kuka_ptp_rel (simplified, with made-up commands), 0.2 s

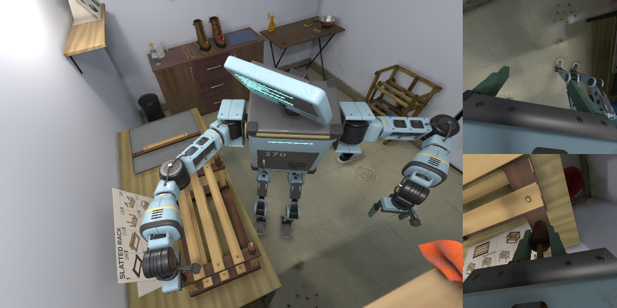R joints 108 36 -84 53 86 -97 -93, 622 -360 264, 1 -1 -100, 94 35 0, 29. L joints 116 101 -116 135 -103 80 -145, 261 435 135, 0 0 -100, 0 -100 0, 110. Torso joints 482. Base. Camera 723 -89 1084, -62 -16 -77, -14 99 -9

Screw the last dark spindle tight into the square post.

R: PTP_REL {A1 -0.16, A2 -0.04, A3 -0.06, A4 -0.14, A5 -0.03, A6 0.24, A7 24.17}
R: GRIP(25.0)
L: PTP_REL {A1 -0.09, A2 -0.13, A3 -0.16, A4 -0.12, A5 -0.06, A6 -0.12, A7 0.03}
